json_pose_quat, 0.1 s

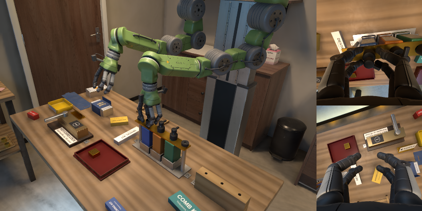R 620 -274 1061, 46 -6 -88, -24 -97 -6, 37, tips 18 -26 146, 18 26 146, -18 26 146, -18 -26 146. L 555 -10 978, 0 0 -100, 13 99 0, 28, tips 18 22 147, 18 -22 147, -18 -22 147, -18 23 146. Base. Camera 1131 599 1496, -63 -62 -47, -71 71 3
{"right": {"position": [0.620, -0.274, 1.061], "rotation": [0.001, 0.963, -0.123, 0.241], "gripper": 0.037, "thumb": [0.018, -0.026, 0.146], "index": [0.018, 0.026, 0.146], "middle": [-0.018, 0.026, 0.146], "ring": [-0.018, -0.026, 0.146]}, "left": {"position": [0.555, -0.010, 0.978], "rotation": [0.001, -0.067, -0.998, 0.001], "gripper": 0.028, "thumb": [0.018, 0.022, 0.147], "index": [0.018, -0.022, 0.147], "middle": [-0.018, -0.022, 0.147], "ring": [-0.018, 0.023, 0.146]}, "base": [0.000, 0.000, 0.000]}

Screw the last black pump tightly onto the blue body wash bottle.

{"right": {"position": [0.621, -0.274, 1.061], "index": [0.018, 0.027, 0.146]}, "left": {"position": [0.554, -0.010, 0.978], "rotation": [0.001, 0.163, -0.987, 0.001], "index": [0.018, -0.023, 0.147], "middle": [-0.018, -0.023, 0.147], "ring": [-0.018, 0.022, 0.146]}}
